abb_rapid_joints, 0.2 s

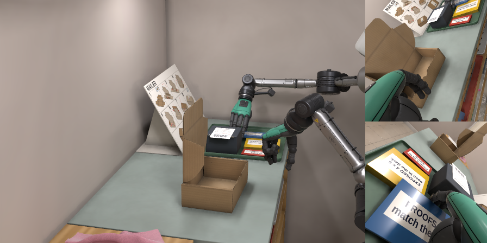R joints 79 42 -61 45 112 -86 -96, 614 -306 21, 7 10 -99, -2 99 10, 96, tips 14 -12 123, 21 114 120, 4 114 121, -13 114 117, -28 111 98. L joints 7 51 35 133 82 -98 -11, 388 321 163, 0 0 -100, -80 60 0, 44, tips 15 -17 124, 23 -76 125, 6 -76 125, -10 -41 66, -22 -39 59. Torso joints 178. Base. Camera 234 1731 736, 29 -91 -31, -95 -30 -1
T_ROB_R: MoveAbsJ [79.4,42.2,-61.4,45.1,112.4,-86.1,-95.9], vmax, fine, tool0;
T_ROB_R: g_MoveTo 96.0;
T_ROB_R: Set_thumb [14.2,-12.0,122.6];
T_ROB_R: Set_index [21.3,114.2,119.5];
T_ROB_R: Set_middle [4.2,114.3,120.5];
T_ROB_R: Set_ring [-12.5,114.5,117.2];
T_ROB_R: Set_little [-28.2,111.0,97.6];
T_ROB_L: MoveAbsJ [7.0,50.6,34.7,133.3,81.6,-98.3,-10.6], vmax, fine, tool0;
T_ROB_L: g_MoveTo 43.9;
T_ROB_L: Set_thumb [15.2,-17.4,124.4];
T_ROB_L: Set_index [23.4,-76.3,125.2];
T_ROB_L: Set_middle [6.3,-76.3,125.4];
T_ROB_L: Set_ring [-9.8,-40.6,66.0];
T_ROB_L: Set_little [-21.7,-38.9,59.4];
Set_torso [177.6];
Set_base [0.0,0.0,0.0];

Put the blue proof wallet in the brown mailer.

T_ROB_R: MoveAbsJ [77.5,45.0,-60.3,49.6,113.7,-86.2,-95.3], vmax, fine, tool0;
T_ROB_R: Set_thumb [15.2,-10.9,123.0];
T_ROB_R: Set_index [21.3,113.3,119.6];
T_ROB_R: Set_middle [4.2,114.1,120.6];
T_ROB_R: Set_ring [-12.5,114.9,117.6];
T_ROB_R: Set_little [-28.3,111.8,97.4];
T_ROB_L: Set_thumb [15.2,-16.7,124.6];
T_ROB_L: Set_index [23.4,-76.5,125.3];
T_ROB_L: Set_middle [6.8,-76.6,125.3];
T_ROB_L: Set_ring [-9.8,-40.6,66.2];
T_ROB_L: Set_little [-21.5,-38.9,59.4];
